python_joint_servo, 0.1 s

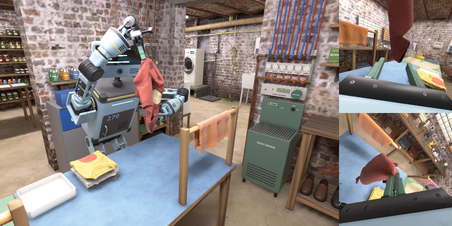R joints 165 6 -74 49 73 -113 -15, 556 -119 1426, 65 -20 -73, 53 -56 63, 4. L joints 118 50 -113 137 132 44 -60, 462 33 1046, 61 -78 15, -78 -62 -5, 59. Torso joints 385. Base. Camera 1307 -733 1478, -65 69 -32, 73 69 1
right.servo_j([2.875, 0.099, -1.294, 0.853, 1.274, -1.970, -0.268])
right.gripper.move(0.004)
left.servo_j([2.066, 0.872, -1.966, 2.389, 2.308, 0.768, -1.052])
left.gripper.move(0.059)
torso.move(0.385)
base.move(0.000, 0.000, 0.000)

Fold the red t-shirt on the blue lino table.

right.servo_j([2.896, 0.067, -1.313, 0.789, 1.252, -1.996, -0.256])
right.gripper.move(0.000)
left.servo_j([1.992, 0.785, -1.950, 2.403, 2.304, 0.939, -1.112])
